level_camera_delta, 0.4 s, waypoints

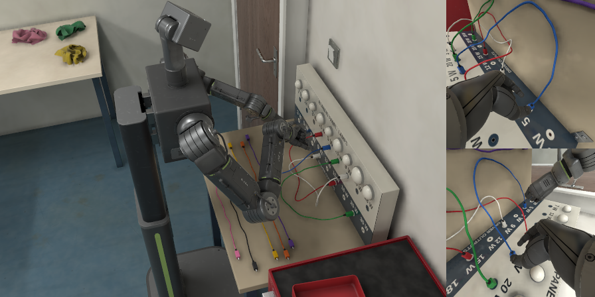R 237 1241 1375, 79 60 -12, -7 28 96, 11, tips 12 22 104, 12 56 105, 6 36 63, -8 33 55, -18 32 50. L 186 1348 1603, 55 62 56, -43 -37 82, 12, tips 13 -22 105, 13 -57 106, 5 -36 62, -8 -34 55, -18 -33 50. Base. Camera 1440, -4 67 74, 100 6 0

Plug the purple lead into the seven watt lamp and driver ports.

R461550382520558494499t500500500i500500500m500500500r500500499l500500500 L429504515491441484501t500500500i500500500m500500500r500500500l500500500 B500500500
